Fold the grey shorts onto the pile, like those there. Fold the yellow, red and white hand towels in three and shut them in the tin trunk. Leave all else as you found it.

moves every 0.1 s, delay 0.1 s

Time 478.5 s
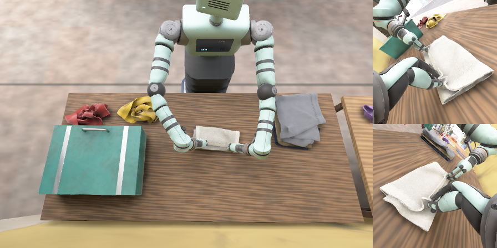C570 R516773318500598518600501495000t517538604i516551604m504529599e460718373 L560773312500599517600501494000t512467605i518453605m502456607e597723372

hold
hold
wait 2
R500498503
hold
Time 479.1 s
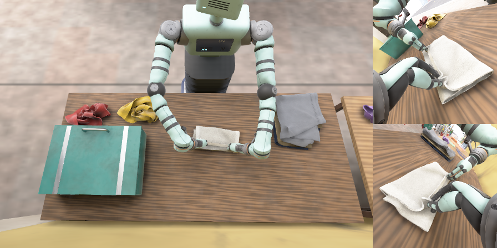C570 R516773318500598518600501495000t517538604i516551604m504529599e460718373 L560773312500599517600501494000t512467605i518453605m502456607e597723372

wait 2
Lt501486493i499497499m501495499
Lt496514500i499491500m502491500
Lt495519501
Lt495522501i500490501m501489501
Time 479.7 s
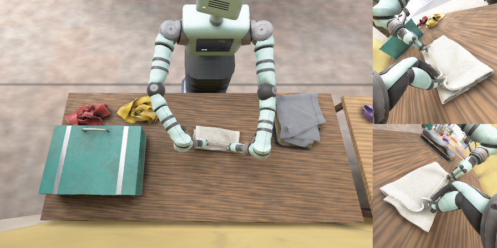C570 R516773318500598518600501495000t517538604i516551604m504529599e459718373 L560773312500599517600501494008t511470604i517448604m503450606e597723372

Lt496522499m500489501
Lm500488500
Lm500488500
Lm500488499
